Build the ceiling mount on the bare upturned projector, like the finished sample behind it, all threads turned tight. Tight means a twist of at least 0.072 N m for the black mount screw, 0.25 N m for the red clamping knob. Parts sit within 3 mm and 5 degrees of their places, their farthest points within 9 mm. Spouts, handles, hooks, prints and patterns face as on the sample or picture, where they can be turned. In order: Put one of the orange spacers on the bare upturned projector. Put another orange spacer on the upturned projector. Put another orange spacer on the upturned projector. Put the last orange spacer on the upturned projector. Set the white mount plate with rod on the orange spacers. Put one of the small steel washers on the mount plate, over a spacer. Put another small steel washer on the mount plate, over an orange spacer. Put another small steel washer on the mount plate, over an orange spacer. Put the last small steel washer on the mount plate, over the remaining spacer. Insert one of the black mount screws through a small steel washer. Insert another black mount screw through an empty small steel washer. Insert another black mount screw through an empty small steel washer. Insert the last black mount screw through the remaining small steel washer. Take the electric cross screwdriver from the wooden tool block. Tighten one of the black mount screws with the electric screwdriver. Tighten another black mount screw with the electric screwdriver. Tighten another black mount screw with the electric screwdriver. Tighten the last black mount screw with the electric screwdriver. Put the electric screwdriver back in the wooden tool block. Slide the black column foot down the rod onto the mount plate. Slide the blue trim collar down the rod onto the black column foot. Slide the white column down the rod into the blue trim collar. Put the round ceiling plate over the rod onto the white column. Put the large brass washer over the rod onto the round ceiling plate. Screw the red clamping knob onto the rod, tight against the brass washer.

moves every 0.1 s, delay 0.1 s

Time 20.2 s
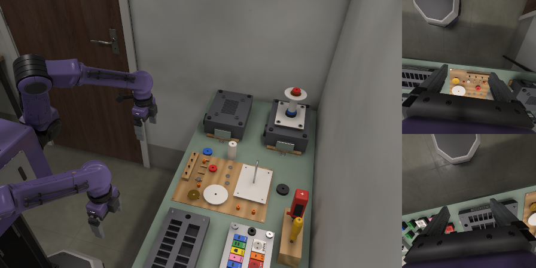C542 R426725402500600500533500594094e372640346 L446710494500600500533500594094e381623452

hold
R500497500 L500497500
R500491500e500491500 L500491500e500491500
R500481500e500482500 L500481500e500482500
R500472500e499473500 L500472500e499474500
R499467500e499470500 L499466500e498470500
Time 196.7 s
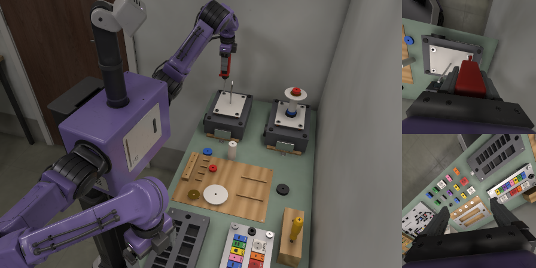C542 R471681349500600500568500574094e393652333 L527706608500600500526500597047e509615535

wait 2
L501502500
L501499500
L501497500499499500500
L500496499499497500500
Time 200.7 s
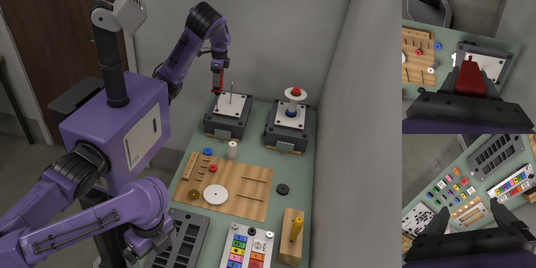C542 R471681350500600500568500574094e393652333 L516705572500600500527500596047e500605504

L500508500
hold
hold
L501508500
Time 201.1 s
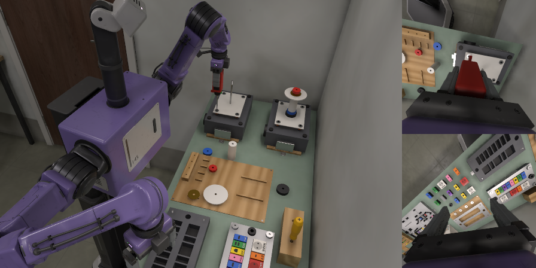C542 R471681349500600500568500574094e393652333 L516705572500600500527500596047e500605504

hold
hold
L500508500
hold
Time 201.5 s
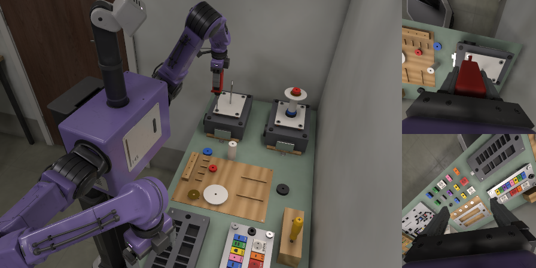C542 R471681349500600500568500574094e393652333 L516706572500600500527500596047e500605504

hold
L500508501
hold
L501508500
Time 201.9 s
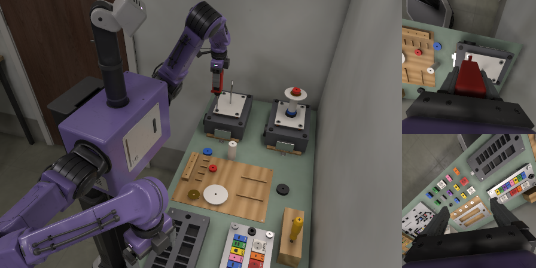C542 R471681349500600500568500574094e393652333 L516706572500600500527500596047e500605504

L501508500
hold
hold
hold
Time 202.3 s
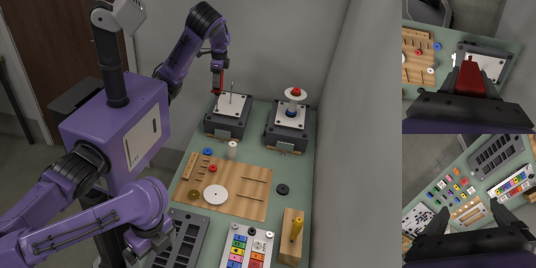C542 R471681349500600500568500574094e393652333 L516706572500600500527500596047e500605505

L500508500
hold
hold
hold
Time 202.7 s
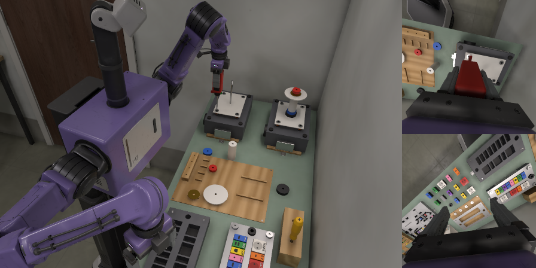C542 R471681349500600500568500574094e393652333 L516706572500600500527500596047e500605505

hold
hold
hold
hold
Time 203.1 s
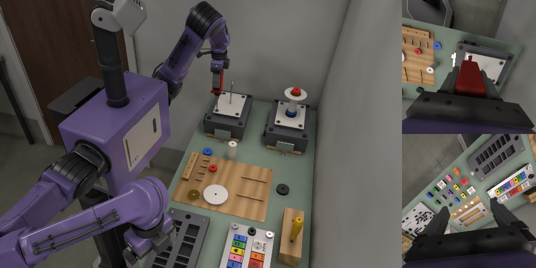C542 R471681350500600500568500574094e393652333 L516706572500600500525500597047e500605505

hold
Le499499505
Le490494511
Le481490518
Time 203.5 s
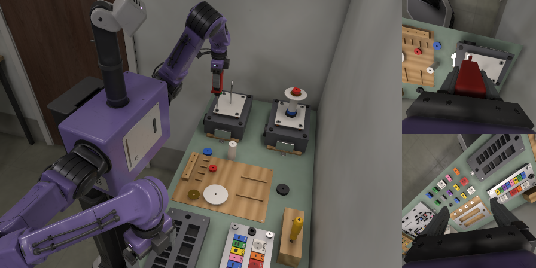C542 R471681349500600500568500574094e393652333 L516706572500600500526500597047e500605505

Le474487523
L500505500e476489520
L500500501e485493511
L500498501499500500500e493497503
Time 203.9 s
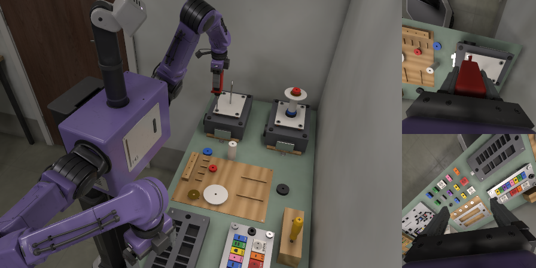C542 R471681349500600500568500574094e393652333 L516706572500600500526500597047e494601509

L501497500499498500500
L502493496500497500500
L505486489500497500500
L511483475
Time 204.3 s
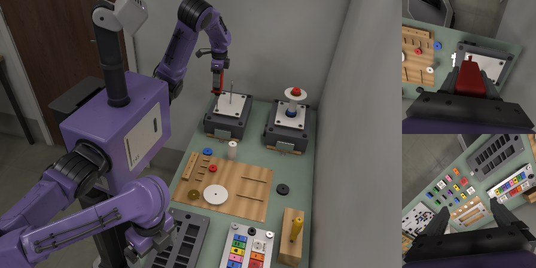C542 R471681350500600500568500574094e393652333 L516706572499600500525501597047e492601509

L518486457
L524493443
L529498434e489507451
L531501431499501500500e488510452
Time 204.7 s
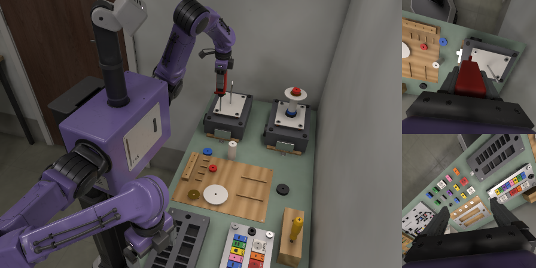C542 R471681350500600500568500574094e393652333 L521702562500600500523500597047e489601500

L531502429e486510456
L530503429499501500500e480505470
L530503429e477499485
L530503429e477496496
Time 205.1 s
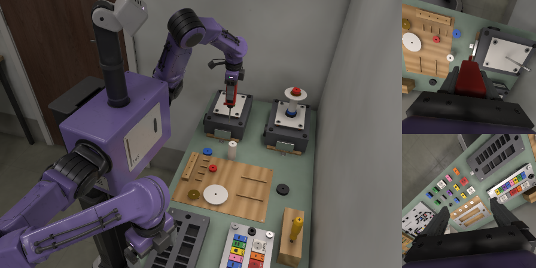C542 R471681350500600500568500574094e393652333 L530703541500600500524500597047e485604486

L531502429e482495502
L532502429499501499500e489498500
L532502428e496499500
L532503428e503499504
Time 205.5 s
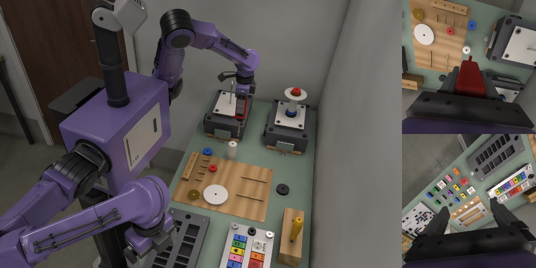C542 R471681350500600500568500574094e393652333 L539704520499600500524500597047e479603484

L532503428499501500500e509498510
L532502428e515500510
L532502428e520503508
L532502428e524506504
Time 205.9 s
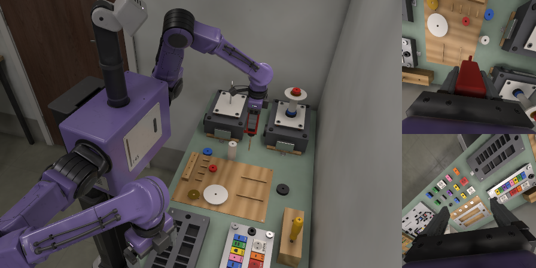C542 R471681350500600500568500574094e393652333 L549705499499600500525500597047e481603485

L532502428499501499500e527509499
L532502428e530512495
L532502428e531516491
L532502428e534520490
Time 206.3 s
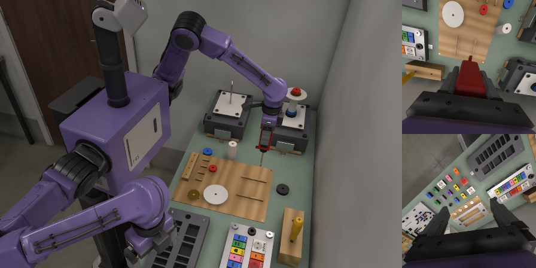C542 R471681350500600500568500574094e393652333 L558706477499600500526500597047e489605485

L532502428e535524488
L532502428e535528484
L532502429499501499500e537532485
L532502430e536538482
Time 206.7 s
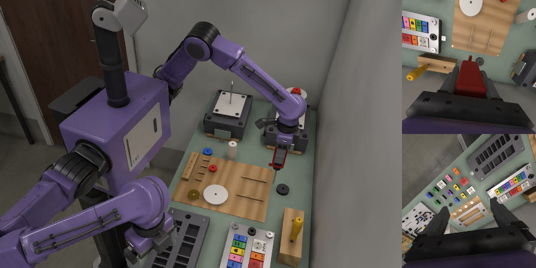C542 R471681350500600500568500574094e393652333 L568707456499600500526500596047e499612481

L531502431
L529502437
L524501447
L517501462
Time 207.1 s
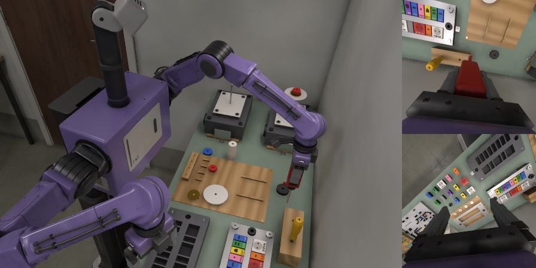C542 R471681350500600500568500574094e393652333 L577708435499600500527500596047e509624475

L510499478
hold
L502498497
hold
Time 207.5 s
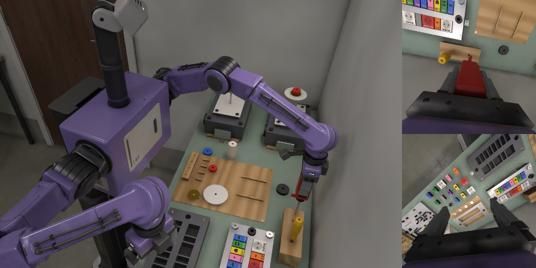C542 R471681350500600500568500574094e393652333 L581709425500600500527500596047e514633471

hold
hold
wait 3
L500507501
L500516501
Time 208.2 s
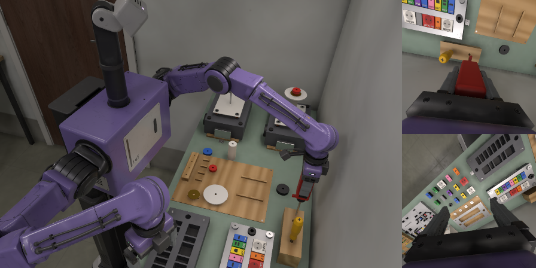C542 R471681350500600500568500574094e393652333 L581709425500600500527500596047e514633471

L501524501
L501528501
L501530501
L500533501
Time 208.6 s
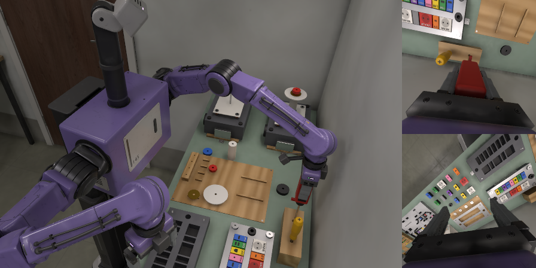C542 R471681350500600500568500574094e393652333 L582715425500600500527501596047e515635470

L499534500500500500500
L500535500
L500530500
L500525500
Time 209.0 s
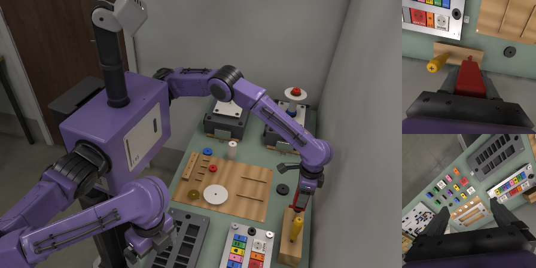C542 R471681350500600500568500574094e393652333 L581725425499600500527500596047e517640469

L500519500
L500514500
hold
L500504500
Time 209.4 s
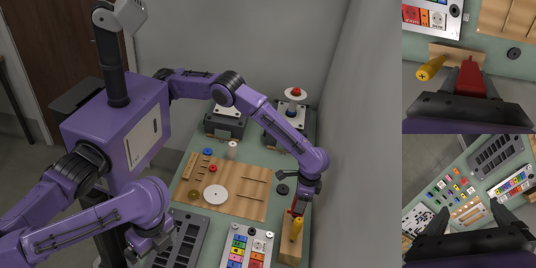C542 R471681350500600500568500574094e393652333 L582733425499600500527500596047e518644468

hold
hold
L500500500500500500520
hold
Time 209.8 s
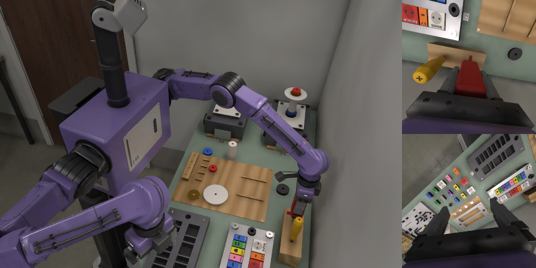C542 R471681350500600500568500574094e393652333 L582734425499600500527500596047e518644468

hold
hold
L500499500
L499490500
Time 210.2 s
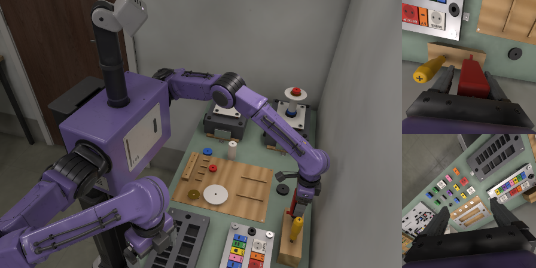C542 R471681350500600500568500574094e393652333 L582734425499600500527500596067e518644468

L500479500
L500465500
L499455502
L497446508500497502500
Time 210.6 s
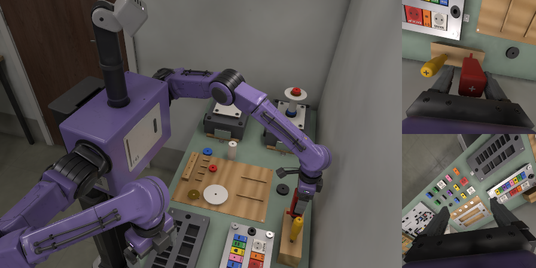C542 R471681350500600500568500574094e393652333 L582728425499600500527500596067e518642469

L493443518501494504500
L487453536501490506500
L482470553502487508500
L482494565502485510500
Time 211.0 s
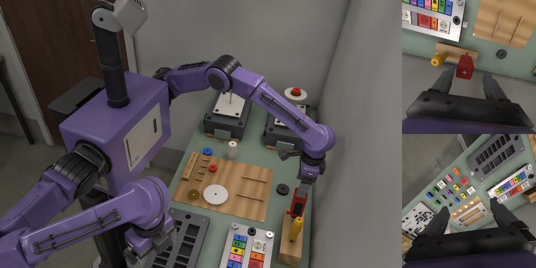C542 R471681350500600500568500574094e393652333 L580712431496600500521501598067e515632473

L485514569502483512500e503481526
L493533566501482513500e515499524
L500547559501481514500
L506556552500481514500
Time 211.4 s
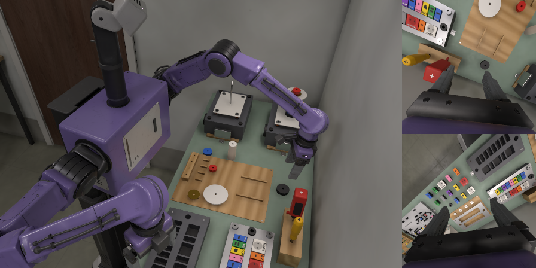C542 R471681350500600500568500574094e393652333 L576715451484599500504501600067e514624481

L511561545499480514500
L513564541499481513500
L514566537498481512500
L513569532498482511500
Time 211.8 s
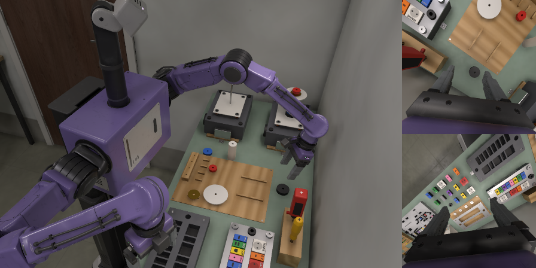C542 R471681350500600500568500574094e393652333 L579733465470595494483501599067e525635487

L511568527498484510500
L508561519498487508500
L505550512498490505500
L502532506
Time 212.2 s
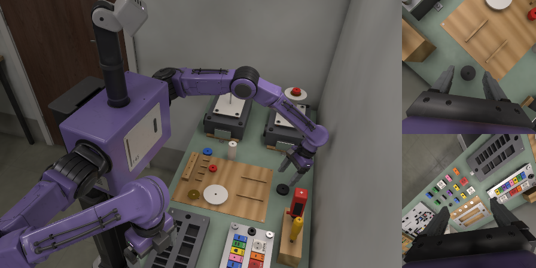C542 R471681350500600500568500574094e393652333 L582753473461591487467500594067e535654494

hold
L500506501500498500500
hold
L500501500
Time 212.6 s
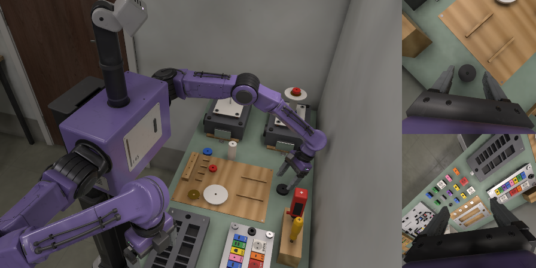C542 R471681350500600500568500574094e393652333 L583759474461591485463500593067e536662496

hold
hold
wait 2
L500509499
L500519499
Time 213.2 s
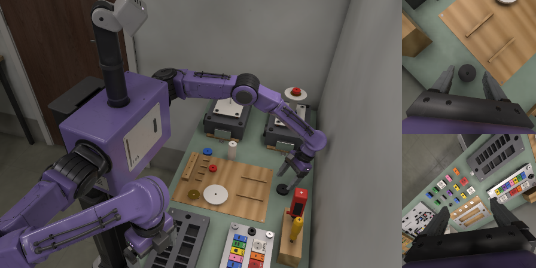C542 R471681350500600500568500574094e393652333 L583760474461591485463500593067e536662495

L500527499
L501528499
L501524500
L500519500
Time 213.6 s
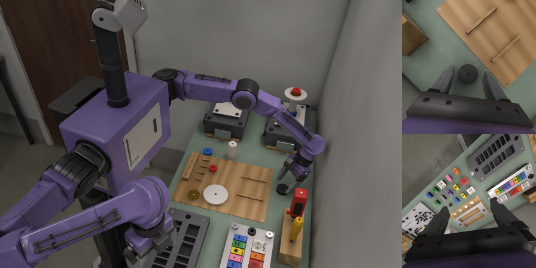C542 R471681350500600500568500574094e393652333 L583766473461591485463500593067e537668495

hold
hold
hold
L500501500
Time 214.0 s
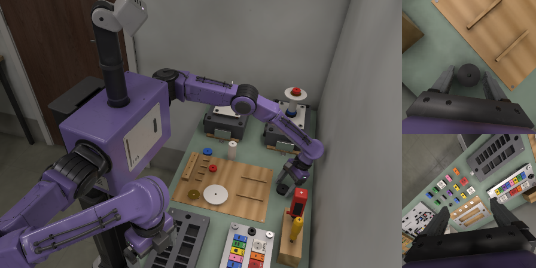C542 R471681350500600500568500574094e393652333 L583771473461591485463500593067e536673495

L500501500500500500460
L500500500500500500460
L500500500500500500460
L500500500500500500490
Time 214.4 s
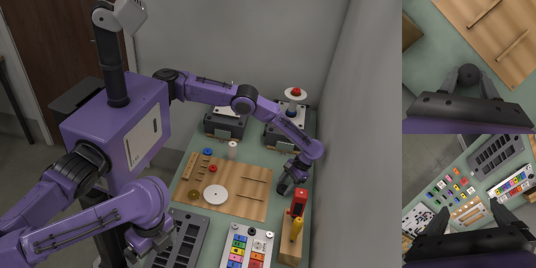C542 R471681350500600500568500574094e393652333 L583771473461591485463500593048e536673495

L500500500500500500490
L500500500500500500490
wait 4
L498489504500501500500
L495478511499502500500
L489467526500504500500
L481461541500506500500
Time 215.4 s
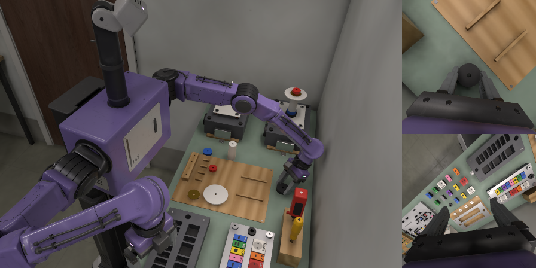C542 R471681350500600500568500574094e393652333 L582769474461591485464500593048e537670496

L475458553500508500500e494436516
L472458560500509501500
L470458563500510501500
L470459564500511501500
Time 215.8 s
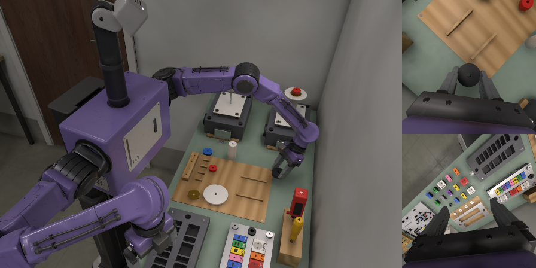C542 R471681350500600500568500574094e393652333 L577757488461591487470500595048e535652500

L470460564500511501500
L470460564501511501500
L470460565501512501500
L470460565501512501500
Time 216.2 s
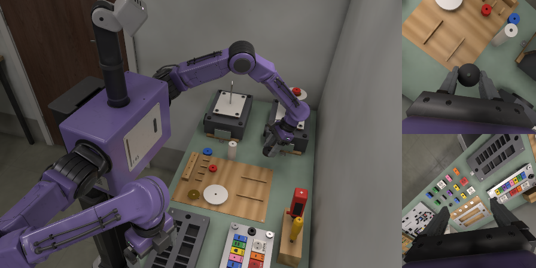C542 R471681350500600500568500574094e393652333 L568745507459591491481501598048e531636508

L470460565500513501500
L470461565500512501500
L470460565500512501500
L470460565501512501500
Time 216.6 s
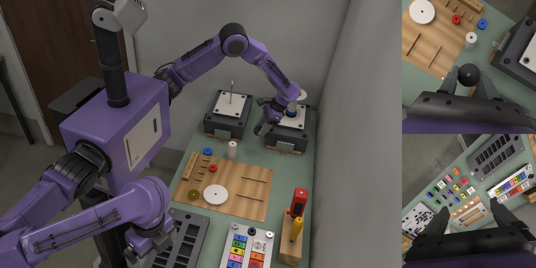C542 R471681350500600500568500574094e393652333 L559733527459591497493500600048e523624516

L470460565501512501500
L470461565501512501500
L470461566501512501500
L471461566501512500500e472481516
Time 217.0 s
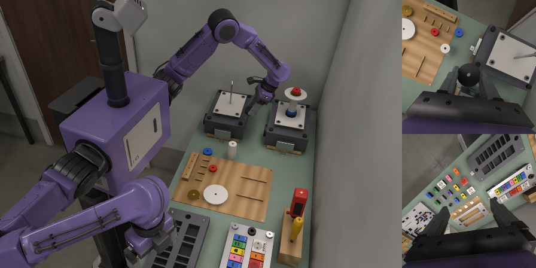C542 R471681350500600500568500574094e393652333 L551721546458591502506500600048e514616523

L470462567501511500500e478484506
L470464567500511500500e487489496
L469470568501510501500e496495492
L471477567501509501500e502500495
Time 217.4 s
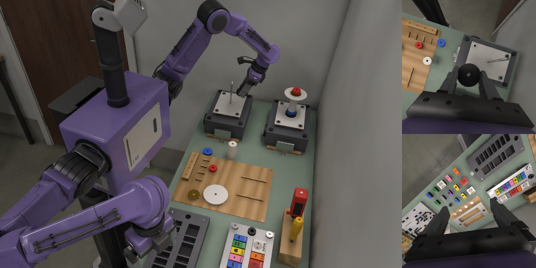C542 R471681350500600500568500574094e393652333 L542710566459591507517500599048e507610526

L476491556501508500500e508506499
L483504542501506500500e510508503
L489509525
hold
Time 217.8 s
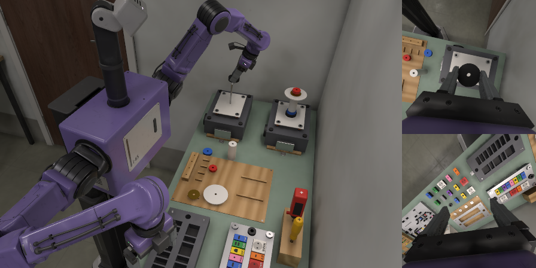C542 R471681350500600500568500574094e393652333 L534706584460591510526500597048e508611526

L498503505501501500500
hold
hold
hold
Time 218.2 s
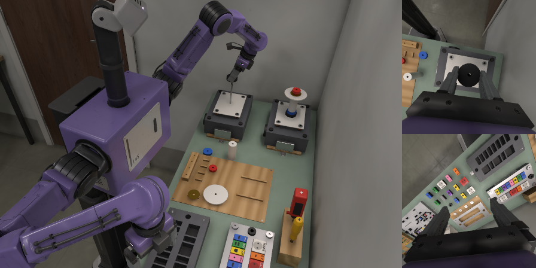C542 R471681350500600500568500574094e393652333 L533707587460591512527500596048e509612527

hold
hold
hold
L502503500
L503506500
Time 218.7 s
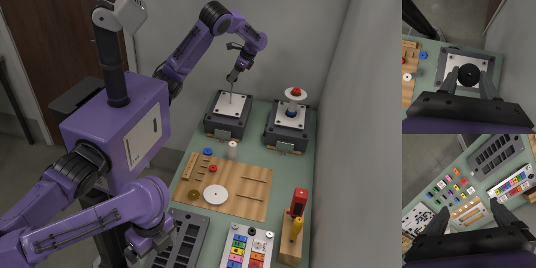C542 R471681350500600500568500574094e393652333 L533707587460591512527500596048e509612527

L503512500
L502515501
L501516501
L500514500
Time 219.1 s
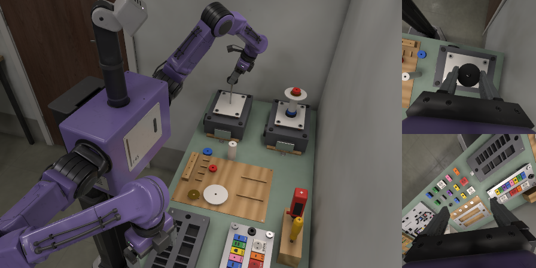C542 R471681350500600500568500574094e393652333 L533711587460591512527500596048e510613527

L500511500
L500509500
hold
L500503500
